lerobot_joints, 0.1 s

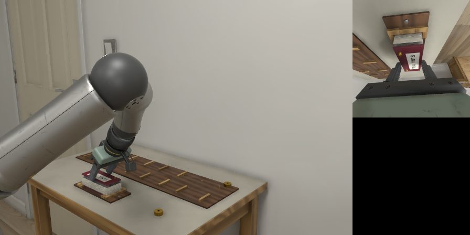R joints 54 53 75 120 -24 35 -61, 473 149 57, 1 60 -80, -100 2 0, 55. Torso joints 441. Base. Camera -134 -690 466, 74 64 -22, 65 -76 -1
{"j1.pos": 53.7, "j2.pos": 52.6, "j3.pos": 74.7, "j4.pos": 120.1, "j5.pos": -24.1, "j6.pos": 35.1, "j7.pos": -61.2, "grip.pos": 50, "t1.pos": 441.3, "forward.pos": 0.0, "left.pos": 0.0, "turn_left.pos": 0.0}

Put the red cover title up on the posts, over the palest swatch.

{"j1.pos": 53.3, "j2.pos": 52.9, "j3.pos": 74.1, "j4.pos": 120.1, "j5.pos": -24.4, "j6.pos": 34.6, "j7.pos": -61.2, "grip.pos": 41, "t1.pos": 441.3, "forward.pos": 0.0, "left.pos": 0.1, "turn_left.pos": 0.0}
